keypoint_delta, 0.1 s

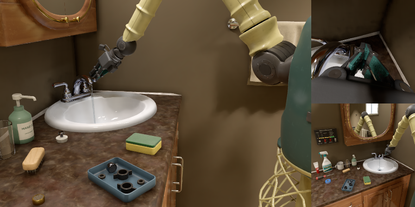R -285 282 1299, -70 65 30, 56 25 79, 0. Camera 397, 0 31 95, 100 -1 0

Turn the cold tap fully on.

R501500498500500499500500499
